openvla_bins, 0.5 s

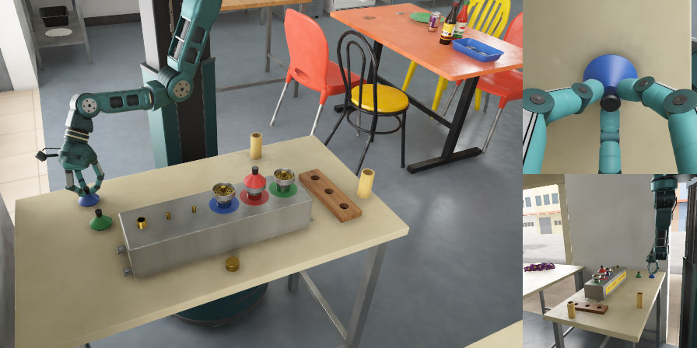R -499 43 1241, -3 81 59, 36 -54 76, 16, tips 0 -16 153, 14 8 153, -14 8 153. Base. Camera 831, 3 -81 -59

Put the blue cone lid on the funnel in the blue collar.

128 130 129 128 128 128 0 128 136 124 118 122 123 138 122 123 128 128 128
